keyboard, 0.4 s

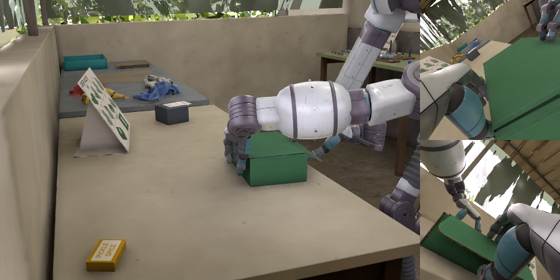R 278 440 1405, -83 54 -14, -53 -84 -8, 59, tips 21 18 153, 30 98 154, 6 97 154. L 67 456 1312, -5 97 25, 19 26 -95, 43, tips 21 -26 153, 29 -90 155, 6 -90 154. Base. Camera 1285, -1 28 96, 100 3 0

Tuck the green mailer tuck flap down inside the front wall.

R> d6 r41 w1 k1 q1 j5 x9 thumb 0 3 0 index 0 -6 0 middle 0 -5 0
